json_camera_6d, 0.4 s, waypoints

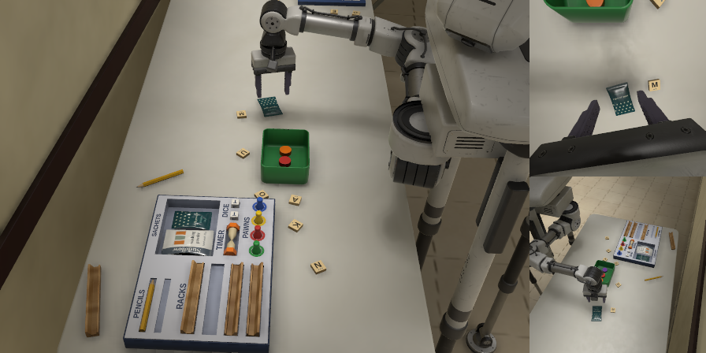R 22 -234 1660, 0 73 68, -98 13 -14, 67. Base. Camera 1056, 1 -73 -69
{"arm": {"position": [0.022, -0.234, 1.660], "rotation": [0.187, 0.670, -0.718, -0.982, 0.127, -0.136], "gripper": 0.067}, "base": [0.000, 0.000, 0.000]}

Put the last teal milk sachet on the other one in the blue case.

{"arm": {"position": [0.015, -0.232, 1.715], "rotation": [0.243, 0.667, -0.704, -0.970, 0.165, -0.178], "gripper": 0.067}, "base": [0.000, 0.000, 0.000]}
